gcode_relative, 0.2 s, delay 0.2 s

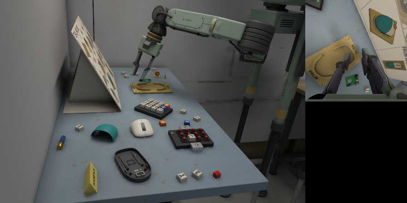R 741 53 70, 35 5 -94, 86 -40 30, 30. Base. Camera 843 1054 396, -15 -90 -41, -99 13 7

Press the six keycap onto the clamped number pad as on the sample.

G91 G1 X15.4 Y-54.1 Z-0.1 A-0.9 B1.2 C-3.6 S30.0
